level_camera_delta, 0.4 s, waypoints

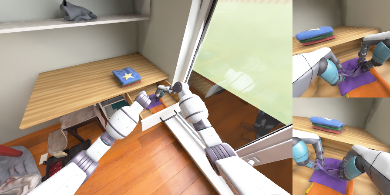R 95 637 613, -39 92 -8, -43 -11 90, 0, tips 21 48 154, 29 64 155, 6 60 154. L 8 637 569, 29 93 24, 44 10 -89, 0, tips 20 -44 153, 29 -61 154, 6 -59 154. Base. Head 0 46. Camera 1353, 0 72 69, 100 0 0

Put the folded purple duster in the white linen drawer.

R506501489498499498500t504533485i499477490m501492496 L506501490498500499500t503488496i500510496m500503499 E500500
